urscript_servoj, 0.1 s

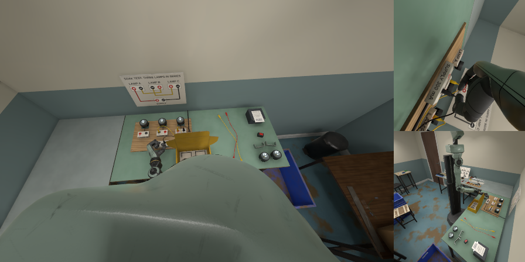R joints -71 -7 83 -85 -39 16, 405 391 86, 94 -12 -31, 12 99 0, 3, tips 21 39 128, 25 69 131, 8 53 78, -14 51 68. Torso joints 787. Base. Camera 94 21 950, 48 15 -86, 31 -95 0
servoj([-1.2472, -0.1176, 1.4464, -1.4755, -0.6798, 0.2737])
rq_move(249)
set_thumb([0.021, 0.039, 0.128])
set_index([0.025, 0.069, 0.131])
set_middle([0.008, 0.053, 0.078])
set_ring([-0.014, 0.051, 0.068])
set_torso([0.787])
set_base([0.000, 0.000, 0.0000])

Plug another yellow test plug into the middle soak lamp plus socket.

servoj([-1.2601, -0.1579, 1.6094, -1.1915, -0.7182, -0.0005])
rq_move(220)
set_thumb([0.022, 0.029, 0.129])
set_index([0.023, 0.080, 0.131])
set_middle([0.008, 0.052, 0.086])
set_ring([-0.014, 0.049, 0.077])
set_base([0.000, 0.000, 0.0003])
